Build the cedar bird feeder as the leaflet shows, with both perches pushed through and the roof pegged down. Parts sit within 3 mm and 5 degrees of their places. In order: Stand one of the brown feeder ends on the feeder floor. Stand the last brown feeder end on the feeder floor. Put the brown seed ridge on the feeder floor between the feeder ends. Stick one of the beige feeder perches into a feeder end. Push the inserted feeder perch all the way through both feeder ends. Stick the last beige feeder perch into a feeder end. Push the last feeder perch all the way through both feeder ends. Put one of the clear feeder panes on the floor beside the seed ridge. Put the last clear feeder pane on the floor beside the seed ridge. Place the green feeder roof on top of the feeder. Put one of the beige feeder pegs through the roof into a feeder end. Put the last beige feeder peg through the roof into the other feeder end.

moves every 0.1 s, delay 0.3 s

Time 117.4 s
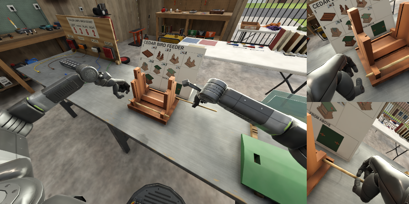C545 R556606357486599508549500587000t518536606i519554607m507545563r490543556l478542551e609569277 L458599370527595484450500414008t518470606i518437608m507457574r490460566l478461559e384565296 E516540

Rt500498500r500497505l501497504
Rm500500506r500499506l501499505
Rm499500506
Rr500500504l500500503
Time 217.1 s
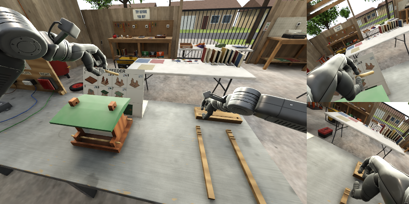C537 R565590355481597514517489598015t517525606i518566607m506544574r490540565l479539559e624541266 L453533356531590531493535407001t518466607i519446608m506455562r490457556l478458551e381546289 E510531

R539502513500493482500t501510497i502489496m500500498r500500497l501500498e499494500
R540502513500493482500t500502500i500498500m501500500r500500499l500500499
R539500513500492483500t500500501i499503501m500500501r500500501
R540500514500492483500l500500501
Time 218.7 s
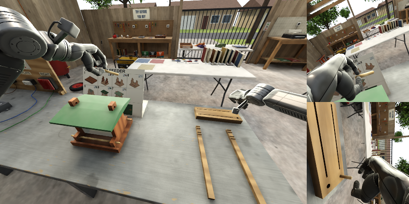C537 R627597378561577521467500594011t517528606i517566607m506543575r490540566l479539560e621541270 L453533356531590531493535407001t518466607i519446608m506455562r490457556l478458551e380546289 E510531

hold
hold
R499499499
R498499500
hold
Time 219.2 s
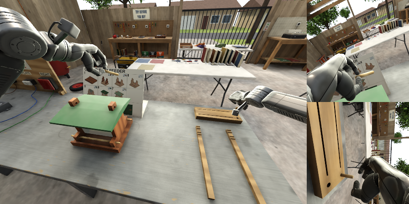C537 R628598378562576522467500594011t517528606i517566607m506543575r490540566l479539560e621542271 L453533356531590531493535407001t518466607i519446608m506455562r490457556l478458551e380546289 E510531

hold
hold
R501505498
R502511497
R502514497 L500499499
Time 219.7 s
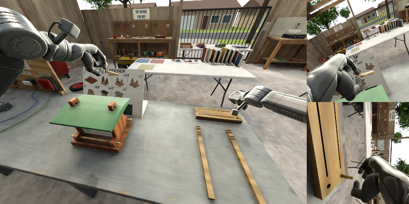C537 R628598379562576522467500594011t517528606i517566607m506543575r490540566l479539560e620542271 L453533356531590531493535407001t518466607i519446608m506455562r490457556l478458551e380546289 E510531

R501511498501500499500
R500506499
hold
Lt500492496i501506497
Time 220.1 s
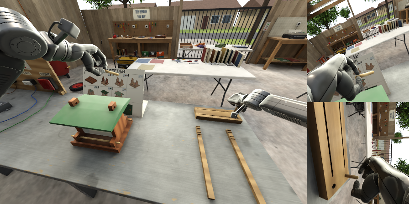C537 R628603378562576522467500594011t517528606i517566607m506543575r490540566l479539560e621544271 L453533356531590531493535407001t518466607i519446608m506455562r490457556l478458551e380546289 E510531

Rt500503500i500498500
Rt500505500i500496500
Ri500495500
Ri500495500
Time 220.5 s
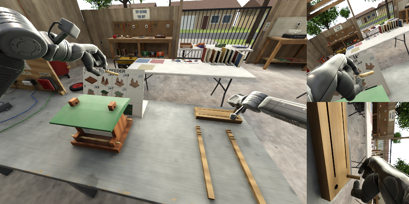C537 R628604378562575522467499594011t517528606i517566607m506543575r490540566l479539560e621545271 L453533356531590531493535407000t517466607i519446608m506455562r490457556l478458551e380546289 E510531

Ri500495500
Rt500501500i500495500
Rt500502500i500495500
Rt500503500i500495500
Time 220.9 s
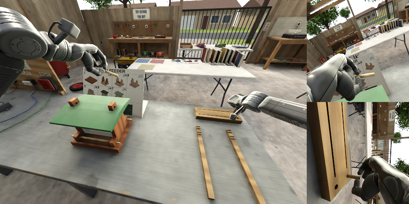C537 R628604378562575522467499594004t517533606i518561608m506543575r490540566l479539560e621545271 L453533356531590531493535407000t517465607i519445609m506455562r490457556l478458551e380546289 E510531

Rt500503500i501495500
Rt500499499i500499499
Rt501501498i501498498m500500498r500500499l500500499
Rt501504497i501496496m500500497r500500497l500500497
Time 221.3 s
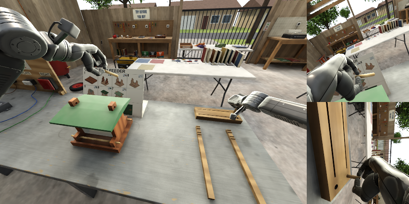C537 R628604378562575522467499594000t517535607i518556608m506543575r490540566l479539560e621545271 L453533356531590531493535407000t517465607i519445609m506455562r490457556l478458551e380546289 E510531

Rt501506497i501495497l501500497
Rt500505498m500500497r500500497
Rt500504499i500496499m500500497r500500497l501501497
Rt500502499i500497499m500500497
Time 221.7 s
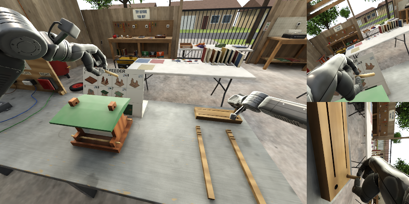C537 R628604378562575522467499594000t518535606i519555607m506543573r490540564l479539558e621545271 L453533356531590531493535407000t517465607i519445609m506455562r490457556l478458551e380546289 E510531

Rm500500497r500500497
Rt500502499m500500497r500501498l500501499
Rm500501498
R500497499
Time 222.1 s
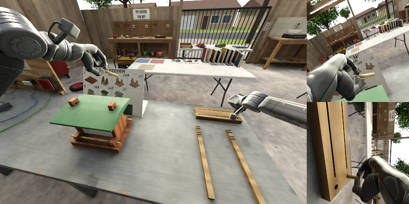C537 R628604378562575522467499594000t518535606i519555608m506544569r490540561l479540554e621545271 L453533356531590531493535407000t517465607i519445609m506455562r490457556l478458551e380546289 E510531

R500490499
R500483499
R500478499
R500479499
R500486499
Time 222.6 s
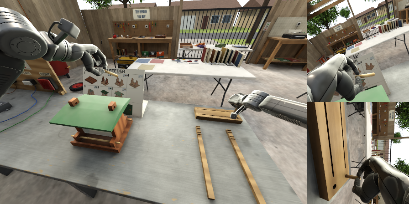C537 R628601378562575522467499594000t518535606i519555608m506544567r490541560l479541554e621544271 L453533356531590531493535407000t517465607i519445609m506455562r490457556l478458551e380546288 E510531

hold
R500498499
hold
R498498498500500501500 L497500499
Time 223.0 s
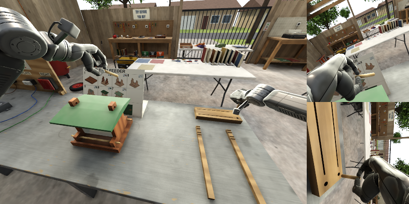C537 R628595378562575522467499594000t518535606i519555608m506544567r490541560l479541554e621541270 L453533356531590531493535407000t517465607i519445609m506455562r490457556l478458551e380546289 E510531

R485496496502501505500 L485505499498501497500
R470493493503501509500e502496497 L469510499495502494500
R456491490504502513500e503494494 L454516500493502491500
R450490489504503515500 L447518500492502490500
R447490488504503517500 L445521501491502490500
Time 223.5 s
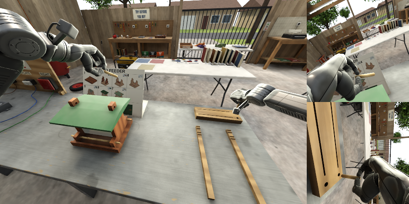C537 R626595378560577523467498595000t518535606i519555608m506544567r490541560l479541554e621541269 L451534356532590530493534406000t517465607i519445609m506455562r490457556l478458551e379547287 E510531

R448490488504503517500t500503499i501496498r500501499 L446520501491503490500
R449491488503503517500m500500499 L446520501491503490500
R449490488502503516500t500504499l500500499e497496503 L446520500491503490500
R449489487502503516500m500500498r499501499 L446521500491502490500
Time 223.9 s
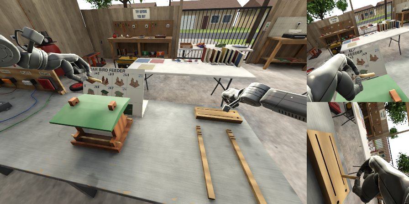C537 R606591374545586526472486595000t518535606i519555608m506544567r490541560l479541554e623539267 L432541356544588519494524403000t517465607i519445609m506455562r490457556l478458551e371550271 E510531

R449488486502503516500t500503499m500500499 L448522500491502490500
R449489486501503517500 L451525499491503490500
R450488486500502517500m500500501e494499508 L456526499492503491500
R451489486500502517500r500499501l500500501e492499510 L469525498494502493500
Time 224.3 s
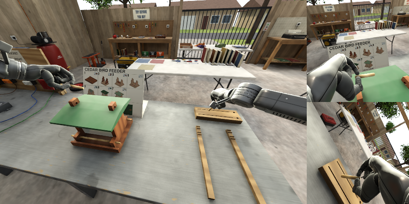C537 R587589370528592527480478595000t517535606i519555608m506544566r490542559l479541553e622539268 L412549357556583507493514401000t517465607i519445609m506455562r490457556l478458551e367550261 E510531

R450488486500503517500e491499511 L482523497495501495500
R450488485499503517500e489500513 L497520496
R451486484498502516500e487498514 L506519496
R451487483498502516500e486500515 L508512496
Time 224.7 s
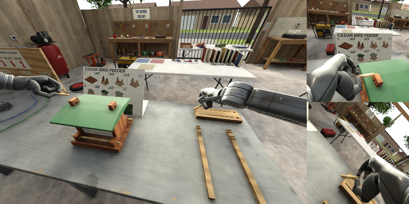C537 R563583364504596528490472596000t517535606i519555608m506544566r490542558l478541553e620539271 L392561356568573495490502401000t517465607i519445609m506455562r490457556l478458551e368551262 E510531

R450487484498503517500e485501516 L504503498500500500500
R451487484497503517500e483502517
R450486484497502516500t501503499e481501518
R451485484497502516500m500500501e479500518
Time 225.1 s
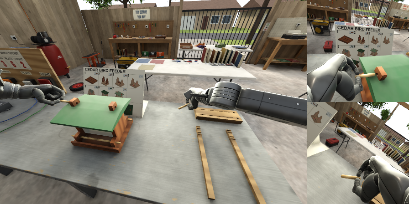C537 R541579358483595527501473596000t517535606i519555608m506544566r490541559l478541554e616539277 L392569355569572493490500401000t517465607i519445609m506455562r490457556l478458551e367551260 E510531

R452486483496502516500e478502518
R452485482496502516500e476502518
R451487482495503516500e474503519
R450489483495503516500m500500499e470505520
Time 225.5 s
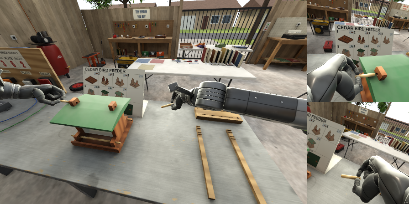C537 R519573352462589524510478597000t518535606i519555608m506544566r490541559l478541554e608540284 L392569355569572493490500401000t517465607i519445609m506455562r490457556l478458551e367551259 E510531

R450491485494502516500e468507519
R451494487494502516500t500504499r500501499l501500499e467510518
R454499489495502514500t501505498i501495497m500500499e468511516
R460507493497501509500t501504498i501496497
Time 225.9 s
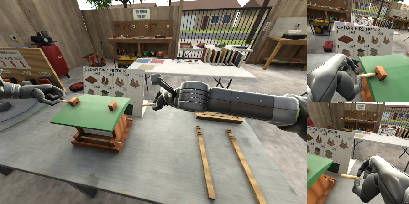C537 R498568345444580520518488598000t518535606i519555608m506544567r490541559l478541554e598541291 L392569355569572493490500401000t517465607i519445609m506455562r490457556l478458551e367551260 E510531

R468509497499500505500t500503499i500497498 Lt502493496i501507495
R482507499499500502500t500503499m500500501
R494502499r500500501l500500501
hold
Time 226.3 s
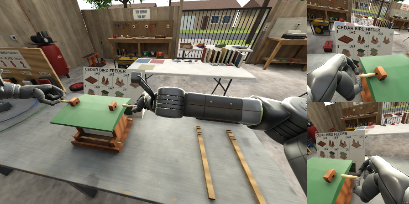C537 R479568341430570516521499598000t518535606i519555608m506544565r490542558l479541553e585545298 L392569355569572493490500401000t517465607i519445609m506455562r490457556l478458551e367551259 E510531

hold
hold
hold
R501499499
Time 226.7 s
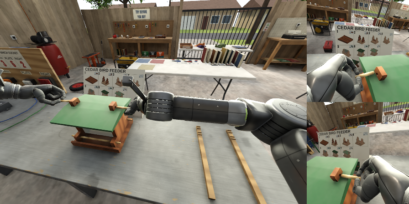C537 R474570341429569515521500598000t517535606i519555608m506544566r490542559l478541553e581547299 L393569355569572493490500401000t518466607i519446608m506455562r490457556l478458551e368551259 E510531

R502499499
hold
hold
R501499498
hold
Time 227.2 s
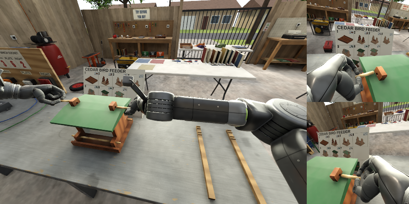C537 R474570341429569515521500598000t517535606i519555608m506544566r490542559l478541554e581547299 L393569355569572493490500401000t518466607i519446608m506455562r490457556l478458551e367551259 E510531

R499500499501500501500 L501499498500502500500
R496501500501500502500 L502499498500505500500
R494501500 L503499499500508501500
R494500501 L504500499500509501500
R494500501 L503500499500507501500
R493499500
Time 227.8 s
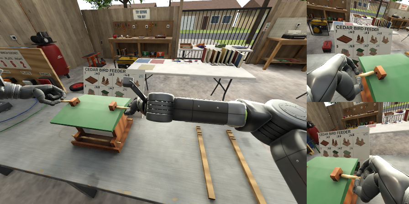C537 R473570341428568516521500598000t517535606i519555608m506544566r490542559l478541554e580548300 L393569355569572491487500401000t518466607i519446608m506455562r490457556l478458551e368551261 E510531

R495499499
R498498499 L501498498
hold
hold
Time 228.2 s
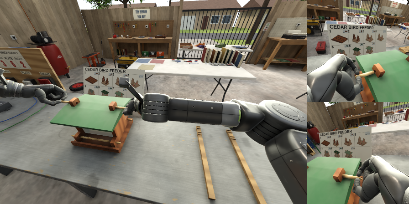C537 R470571341428568516521500598000t517535606i519555608m506544566r490542559l478541554e578549300 L393570355567572484478500403001t518466607i519446608m506455562r490457556l478458551e369553265 E510531

hold
L503499499501500501500
L505499499501501501500
L506499498
L507499497
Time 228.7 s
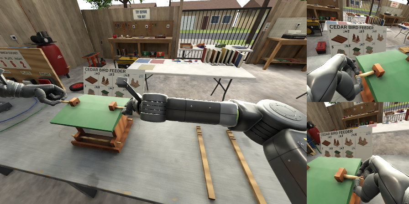C537 R469570341428568516521500598000t517535606i519555608m506544566r490542559l478541554e577549300 L393569355567572484478500403001t518466607i519446608m506455562r490457556l478458551e369553265 E510531

L508499497
L508498497
L506498498
Lt500493497
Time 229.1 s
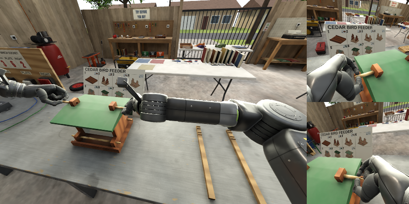C537 R469570341428568516521500598000t517535606i519555608m506544566r490542559l478541554e577549300 L395570354566573484477500403001t518466607i519446608m506455562r490457556l478458551e369553264 E510531

hold
L501499499
R500499499 L502499499
R496499499 L506499498
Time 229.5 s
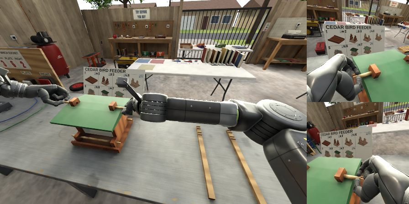C537 R469570341428568516521500598000t517535606i519555608m506544566r490542559l478541554e577549300 L397570354567573484477500403001t518466607i519446608m506455562r490457556l478458551e368552263 E510531

R491499500e491497502 L511498497
R488499501e487497503 L513498497
R488498501e487498503 L513498496
R489499501e487500503 L513499496
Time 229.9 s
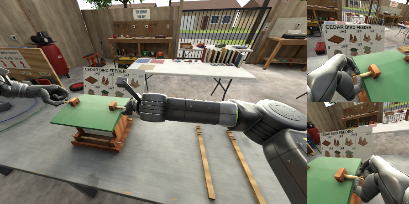C537 R469570341428568516521500598000t517535606i519555608m506544566r490542559l478541554e576549301 L398570354567573484477500403001t517466607i519446608m506455562r490457556l478458551e368552263 E510531

R489498501e488499502 L512498497
L509499498
R498498499 L504498498
hold
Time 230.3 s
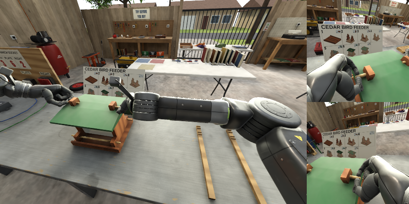C537 R463570342428568516521500598000t517535606i519555608m506544566r490542559l478541554e571548301 L403569353567573484477500403001t517466607i519446608m506455562r490457556l478458551e368552261 E510531

hold
Rt501502499 Lt500494497i501505498
Rt500501500i500499500 Lt500498499i500502499
Rt500499500i500501500 Lt500501500i500499500
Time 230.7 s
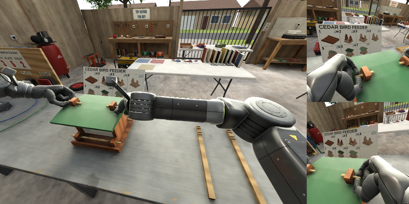C537 R461570343428568516521500598000t517535606i519555608m506544566r490542559l478541554e569548302 L405570353566573484477500403001t517466607i519446608m506455562r490457556l478458551e368551261 E510531

Rt500498500i500502500 Lt500502500
Rt500497500i500502500 Lt500503500i500498500
Rt500497500i500503500 Lt500504500i499494500m500501502r500501501l500501501
Rt500494501i499507499m500500502r500500502l500500502 Lt500505500i499491500m500501506r500501502l500501504
